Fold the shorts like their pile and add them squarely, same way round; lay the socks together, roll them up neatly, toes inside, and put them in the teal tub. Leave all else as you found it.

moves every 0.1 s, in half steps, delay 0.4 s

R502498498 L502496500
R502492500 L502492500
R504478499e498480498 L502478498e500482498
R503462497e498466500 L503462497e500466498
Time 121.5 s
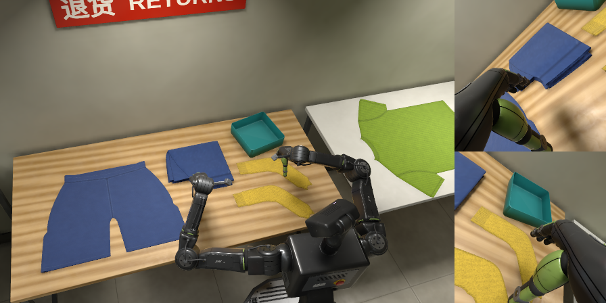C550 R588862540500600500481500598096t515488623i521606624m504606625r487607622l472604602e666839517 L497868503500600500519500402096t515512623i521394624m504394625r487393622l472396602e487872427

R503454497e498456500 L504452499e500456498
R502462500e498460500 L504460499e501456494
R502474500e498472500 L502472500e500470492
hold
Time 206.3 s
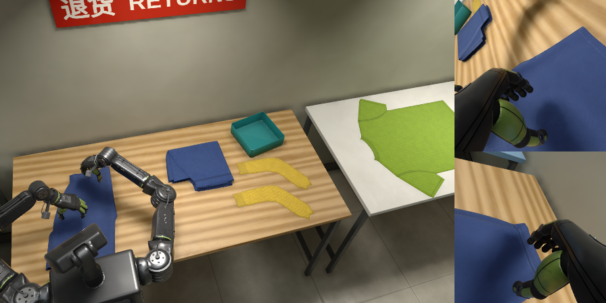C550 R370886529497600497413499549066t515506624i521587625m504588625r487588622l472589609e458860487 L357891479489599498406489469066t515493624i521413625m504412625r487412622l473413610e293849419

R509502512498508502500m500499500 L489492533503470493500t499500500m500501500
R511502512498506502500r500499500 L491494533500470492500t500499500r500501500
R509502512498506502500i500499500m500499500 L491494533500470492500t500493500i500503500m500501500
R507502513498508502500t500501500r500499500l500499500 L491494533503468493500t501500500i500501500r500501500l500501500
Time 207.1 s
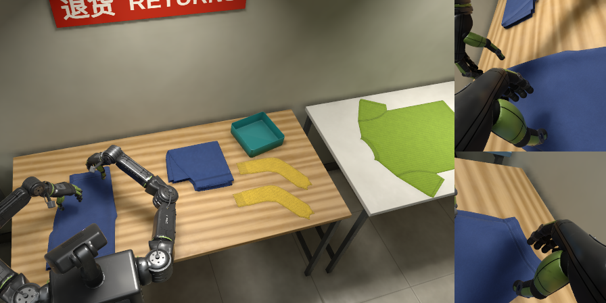C550 R374888535493600494419498558063t515508624i521586625m504586625r487586622l472588609e460861487 L353889494501600497427499431062t515491625i521415625m504414626r487414622l472412609e292848418

R501504512498506502500i500501500 L492498537501476494500i500501500
R501504512498506502500i500501500 L492500539499482496500
R501502512498506502500t500499500 L492500541500486498500
R501504514498506502500 L492502541500486498500
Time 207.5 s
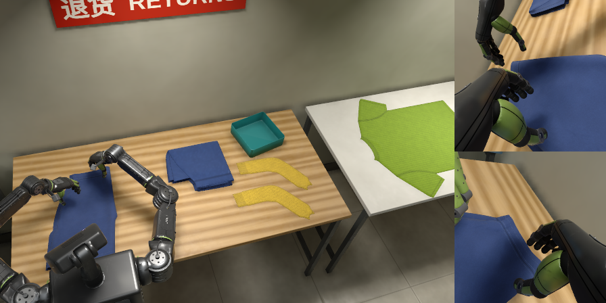C550 R374889538491599493422497563059t515511624i521584625m504585625r487586622l472587609e459862487 L350888502508600499447504416062t515491625i521415625m504415626r487415622l472413609e293847419

R499504515498506502500 L493504542500486498500
R499504515498506500500 L493506544500486498500
R499504515498506500500 L493506544499488496500
R499504515498506502500 L493508542499488496500
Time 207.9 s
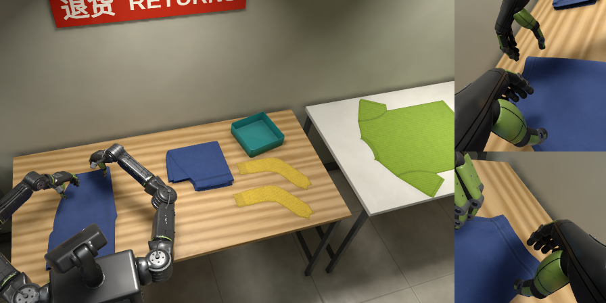C550 R374890541489599492425497566060t515509624i521585625m504585625r487585622l472587609e458862486 L349888510512599500459505409061t515491625i521416625m504415626r487415622l472413609e296847423

R501506514498506502500 L492508541500488498500e528500527
R501506512498506502500 L492508539500488498500
R498506511498506502500 L492508539500486498500
R498506511498506500500 L493510534500486498500
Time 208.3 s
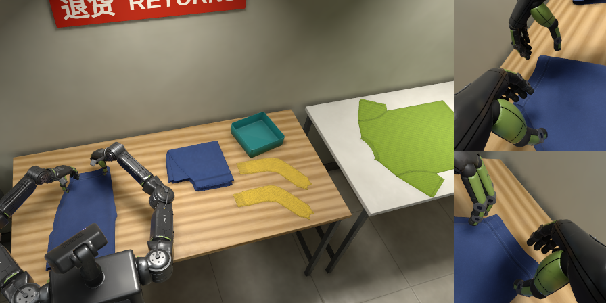C550 R374892545488599491429498570060t515509624i521584625m504585625r487585622l472587609e455862486 L347890521514599500470504405061t515491625i521416625m504415626r487415622l472413609e301849429

R500506510498506500500 L495510532500488498500
R500506510498506502500 L496510528499490496500
R500508508498506502500 L497510523501490496500
R499508506498506500500 L496510521502488498500
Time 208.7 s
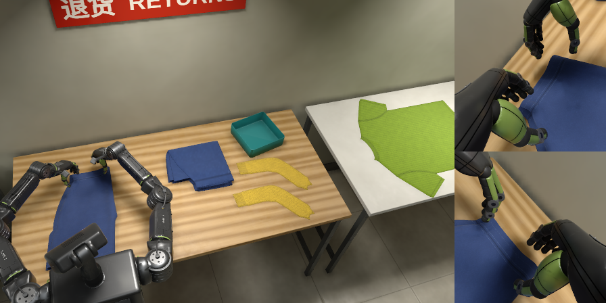C550 R373894548485598490432497573060t515509624i521584625m504585625r487585622l472587609e453862486 L345893530516599500479504402061t515491625i521416625m504415626r487415622l472413609e308849435

R499508504 L498510517500490500500
R501508504500504500500 L497510513498492500500
R500508502500504500500 L498512511498494498500
R500510502498504500500 L500512510498496498500
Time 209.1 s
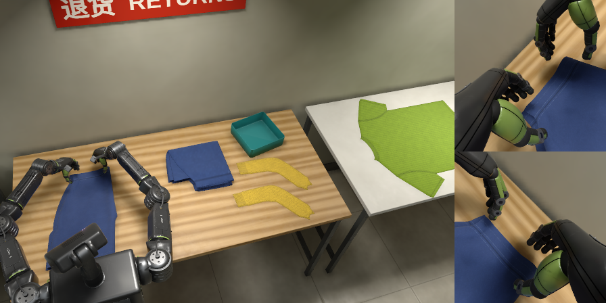C550 R373896551484598489435498576060t515509624i521584625m504585625r487585622l472587609e450862486 L343895537519598501488503401061t515491625i521416625m504415626r487415622l472413609e313851439

R498512502 L500512508500496500500
R498512502500502500500 L498512509500496500500
R498510502500504500500 L497514507498496500500
R498510500 L499514504498496500500
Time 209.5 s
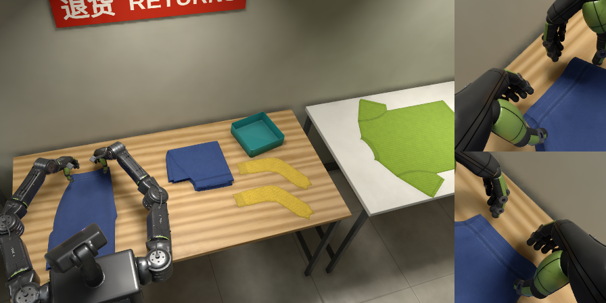C550 R373898552484598489437499578060t515509624i521584625m504585625r487585622l472587609e449862485 L343898541520598501494503400061t515491625i521416625m504415626r487415622l472413609e317853441

R500510500500502500500 L501512504
R500510500500502500500 L501512504500498500500
R498510498500502500500 L502510502500496498500
R498508498500502500500 L500508500
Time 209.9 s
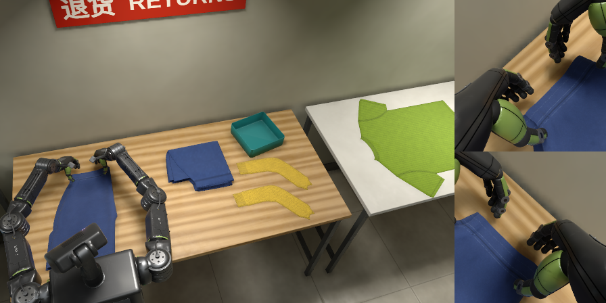C550 R372901554483598488440500580060t515509624i521584625m504585625r487585622l472587609e447863485 L342902543520598500497501400061t515491625i521416625m504415626r487415622l472413609e321854443

R502504498 L500504498
hold
hold
hold
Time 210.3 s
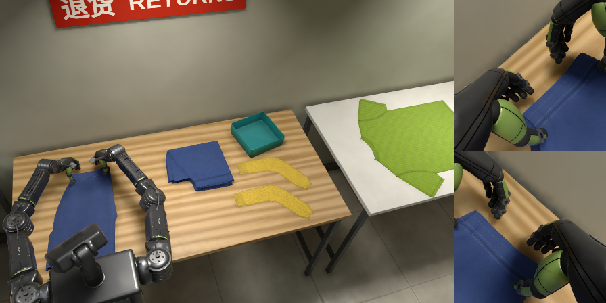C550 R372904554483598488441500580060t515509624i521584625m504585625r487585622l472587609e446864485 L342905544520598500499500400061t515491625i521416625m504415626r487415622l472413609e323856445

hold
hold
hold
R503498495 L501496496
hold
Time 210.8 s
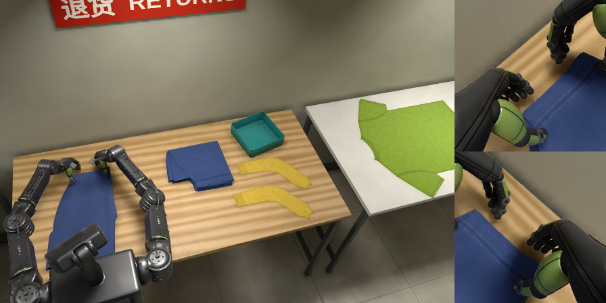C550 R372905554483598488441500581060t515509624i521584625m504585625r487585622l472587609e446865485 L342906545521598500500500400061t515491625i521416625m504415626r487415622l472413609e324857445

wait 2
R500500498 L502502498
R500508498 L503508497
R499516496 L503516497
R499520496 L503520495
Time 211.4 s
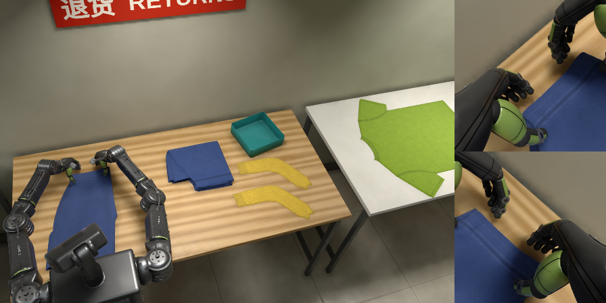C550 R372905554483598488441500581060t515509624i521584625m504585625r487585622l472587609e446865485 L342906545521598500500500400061t515491625i521416625m504415626r487415622l472413609e324856445

R497520497 L503518495
R497518497 L502516498
R499514496 L502512498
R501508496 L503508497
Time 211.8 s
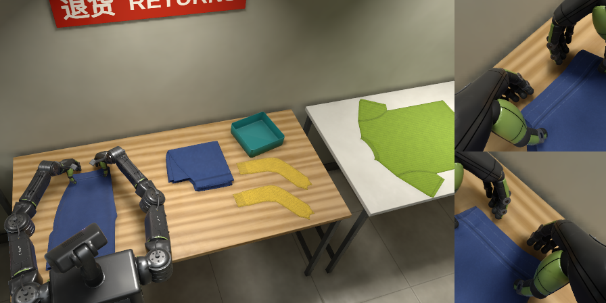C550 R372907554483598488441500581060t515509624i521584625m504585625r487585622l472587609e446866484 L342908545521598500500500400061t515491625i521416625m504415626r487415622l472413609e324858445

R499504496 L503506495t500499500
R500504498 L503506495
R500504498
Lm499501500
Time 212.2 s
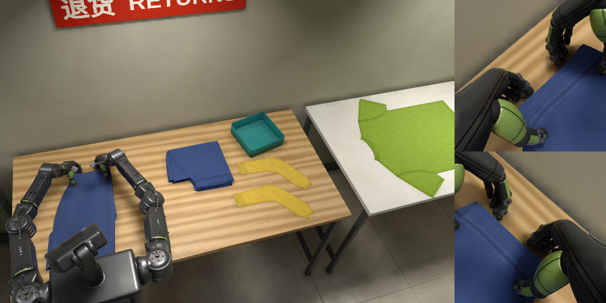C550 R371912554483598488441500581060t515509624i521584625m504585625r487585622l472587609e445868484 L343912545521598500500500400061t515491625i521416625m504415626r487415622l472413609e325860445

hold
R499506496
hold
Lt501500500
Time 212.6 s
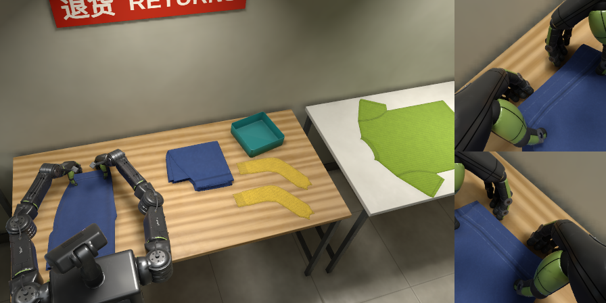C550 R371912554483598488441500581060t515509624i521584625m504585625r487585622l472587609e444868484 L343912545521598500500500400061t514491624i521416625m504415625r487415622l472413609e325860445

hold
Lt502500500
Rt501500500 Lm500501499
R502504498 Lt502499500
Lm500501500
L503506497
Rt501500501 Lm500499500
Rt502500501 Lm500499500
hold
Rt501503500i500498500m500499500r500494500l500494500 Lt500496500i500502500m500501500r500507500l500507500
Rt500508499i500496500m500498500 Lt500491500i500504500m500502500
Rt500502500i500498500m500499500r500495500 Lt500489500i500505500m500503500
R500506498t500509500i500495500m500497500r500496500l500497500 Lr500503500
Rt500502500i500499500m500499500 Lt500490499i500505500m500503500r500503500l500502500
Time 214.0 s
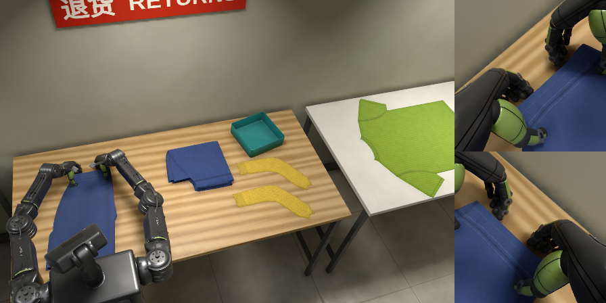C550 R371912554483598488441500581060t515510625i521584625m504585625r487585622l472587609e444868484 L343912545521598500500500400060t515491624i521416625m504416625r487415622l472413609e325860445

Rt500506500i500497500m500498500 Lt500492499i500503500m500503500r500503500l500503500
Rt500510499i500496500m500498500r500498500l500498500 Lt500495500r500503500l500503500
Rt500508500i500497500 Li500501500m500502500r500504500l500503500
Rt500510499i500496500m500497500r500498500l500497500 Lt500497500r500503500
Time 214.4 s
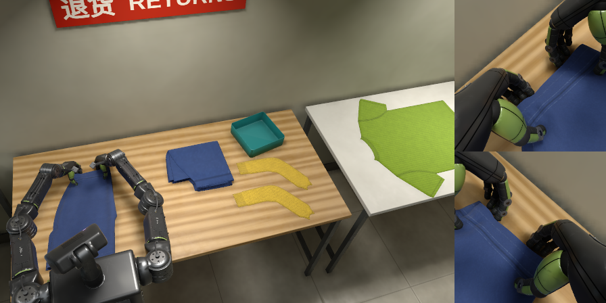C550 R371912554483598487441500581055t515512625i521581625m504583625r488579622l472581609e444868484 L343912544521598500500500400052t515486624i521420625m504418625r488421622l472420609e325860445

Rt500507499r500497500l500497500 Lt500499500i500499500r500499500l500498500
Rm500497500r500497500l500497500 Lt499500500i500499500r500496500l500496500
Rt499504500r500497500l500497500 Lt499501500
Rt499504500i500498500m500498500r500497500 Lt499497500i500502500r500503500l500503500
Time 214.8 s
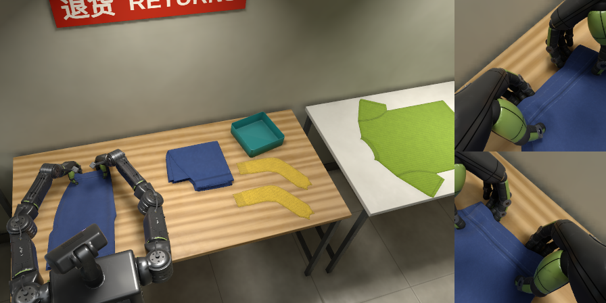C550 R371912554483598487441500581049t516515624i521577625m504581625r488576622l472578609e444868483 L343912544521598500500500400047t516484624i521423625m504421625r488424622l472423609e325860445

Lt500492499i500505499m500501500r500504500
Rt499503500i500499500m500499500l501499500 Lt500486498i500507499m500503500
Rm500499500r500499500l501498500 Lt500485498i500507499l500502500
Rt499506500i500498500m500498500 Lt500483497i500507499m500505499r500502500l500502500
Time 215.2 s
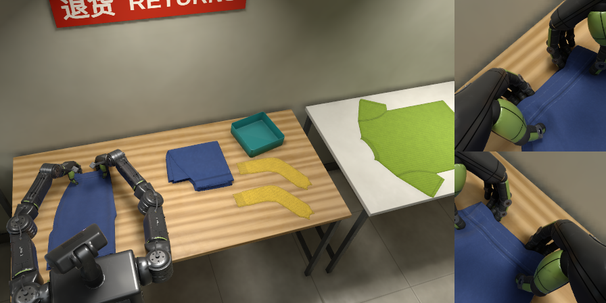C550 R371912554483598487441500581043t516518624i521575625m504577625r488572622l472574609e444868483 L343912545521598500500500400047t516484624i521422625m504422625r488423621l472421609e325860445

Rr500499500l500499500 Lt500489498r500503500l500503500
Rt500510498i500496499m500497499r500499500l500499500 Li500504500m500505500r500504500l500504500
Rt500513498i500494499m500496500r500498500l500498500 L502506498498498500500t500498500r500505500l500504500
Rt500515497i500493499m500496499r500498500 Lr500505500l500503500
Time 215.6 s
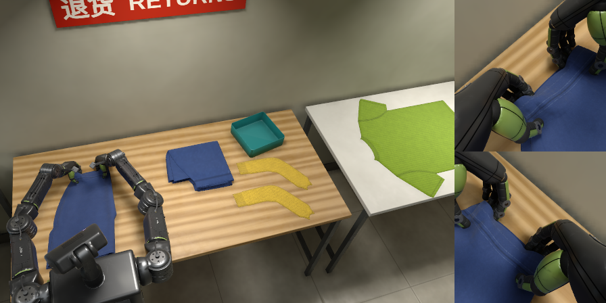C550 R371912554483598487441500581041t516518624i521573625m504576625r488570622l473572609e444868484 L343912544521598500500500400033t516475623i521429624m504424625r488427621l472425609e325860445

Rm500496499r500498500l500498500 L501508496t499501501m500502500r500505500l500503500
Rt500514497i500494499m500495499r500497500l500497500 Lt500499500m500503500
R502506498t499509498r500496500l500497500 Lt500499500r500503500l501502500
Rt500508498i500495499m500496500r500496500l500497500 Lt500495499i500503500m500504500
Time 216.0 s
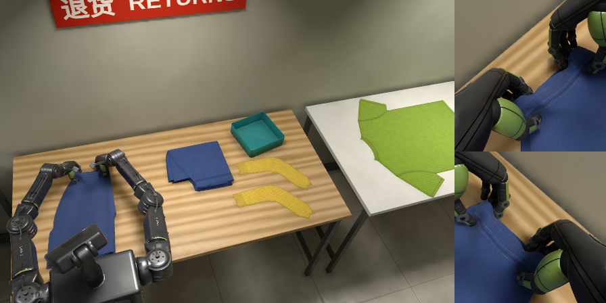C550 R371912554483598487441500581030t517525624i521568625m504573625r488569622l473571609e444868484 L343912545521598501501500400023t516468622i521433624m504428625r488430621l472430609e325860445

Rt499504499m500497500r500496500l500497500 L501506494t500493498i500504499l500501500
Rt500504499m500497500r500496500l500497500 Lt501486496i499508498m500506499r500502500l500501500
R502506498t499503500 Lt501486496i499508498m500506499r500502500l500502500
Rt500508498i499496499m500497500r500497500l500498500 Lt501485495i500509498m500506498r500503500l500502500
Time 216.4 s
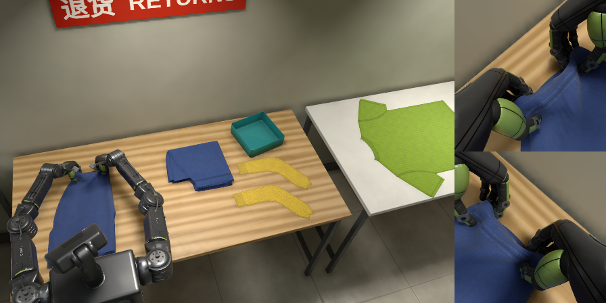C550 R371912554483598488441500581015t517535622i521563624m504568624r488566622l473567609e444868484 L343912545521598501501501400022t516468623i521434624m504429625r488434621l472432609e326860445

Ri499495499 Lm501505498r500504500l500503500
Rt500512496i499492498m500496499r500497500l500498500 L499508496t500489496i500507498m501505499r500504500l500503500
Rl500498500 Lt500491497
R503508497t501513495i500491498m500495499r500497500l500498500 Lt500487494i499510497m500505499r500503500l500502500
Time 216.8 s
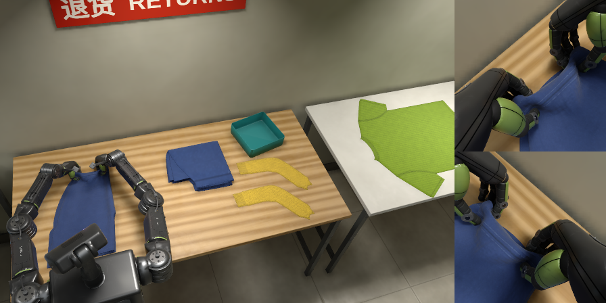C550 R370912554483598488441499581012t516536622i521562624m504565624r488563622l472564609e444868484 L343912545521598501501500400008t517459621i520439623m504434624r488435621l473434609e325860445

Rl500498500 Lt500487495l500502500
Rt501515493i500489496m500495498r500497500l500498500 Lt501483492i499512496m500506498r500503500
Rt501515494m500495498l500498500 Li500513496
Rt501518492i499487495m500494498r500497500l500498500 Lt501481491i500514495m500506498r500503500l500501500
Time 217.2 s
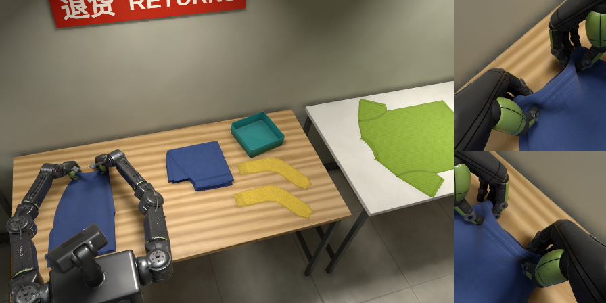C550 R370912554483598488441499581004t517542621i520559624m504562624r488561622l472562609e444868484 L343912545521598501501501400004t517458621i521440623m505437624r488438621l472437609e325860445

Lm500506498l500502500
Rt501519491i499485495m501494498l501498500 Lt501481491i499515495
Rr500498500 Lm500506498
Rt502520490i500484494m501493498l500498500 Lt501480491m500507498r500502500l500501500
Ri500484494r500498500l500498500 Lt501480490i499516494
Rt502521490 Li498517494m501507497r500502500l500501500
Ri500483494 Lt501479490m501508497r500502500l500502500
R503508497m500493497r500499500l500499500
Rt501522489m500492497r500498500 Li500518494
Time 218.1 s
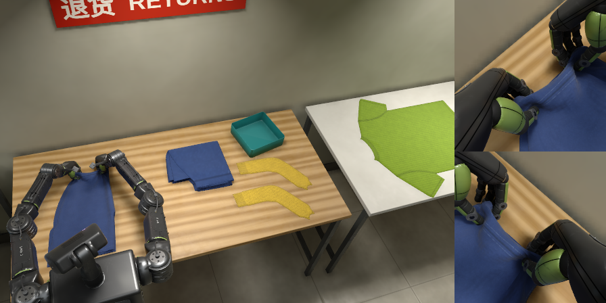C550 R370912554483598488441499581000t517544621i520558625m505559624r488556622l472557609e444868484 L343912545521598501501501400001t517456621i522439625m504440625r488443621l472441609e325860445

Ri498482493l500498500 Lt502479489i500519493r500502500
Rm500492497 Lm500508497
Lt502478489l500501500
R503506497t501523489m500492497r500499500
Lr500501500
Rt501523488m501492497 Li499519493m501508497
Ri497481492m501491497r500499500l500499500
L501508496r500501500
Rt501523488
R503508497r500499499 Lt501477488m500508496
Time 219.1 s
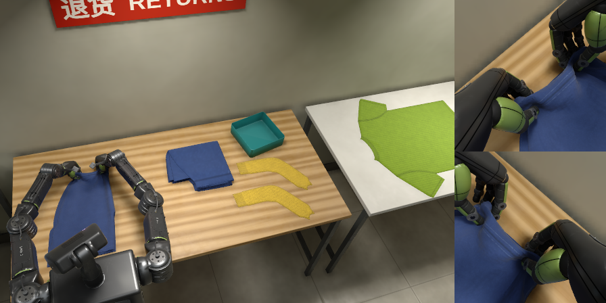C550 R370912554483598488441499581000t518545622i523558626m504558624r488553622l472555609e444868484 L343912545521598501501501400001t517456621i521439625m504441625r488445621l472444609e325860445

Lr500501500
hold
Rr500499500 Li498519492
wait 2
Li497519493
R503506497 L501506494
R505500495 L501500494
R507492494 L498492492500502502500l500501500
R507484492502502500500l501499500 L498484490i498520492m501508496
R507478492 L497478488r500501500
R508474490502500500500t500520490i497483493m500494497 L499472488502500500500t501481491i498517493m500507497
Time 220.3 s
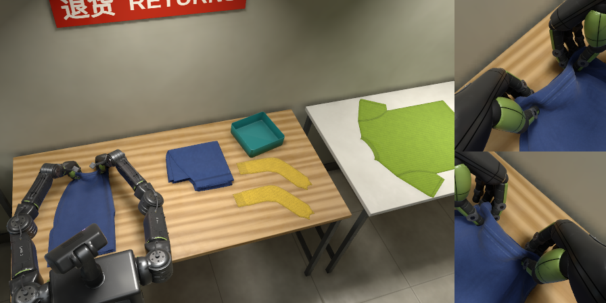C550 R370912554483598488441499581000t518545622i523558626m504557625r488552622l472554609e444868484 L343912545521598501501500400000t518456621i522440626m504441625r488446622l472444609e325860445

R506470490t501522489i497481493m500493497 L499470488502500502500t500484493i498515495m500506498
R506468490502500502500t501524488i497480492 L497470488502500502500t501481491i498517493m500507497
R508468490r500499500 L499468486502500502500t502478489i498519492m501508496
R510468488504500499500m501492496l500499500 L499466484504500501500t502476488i498520492m500509496
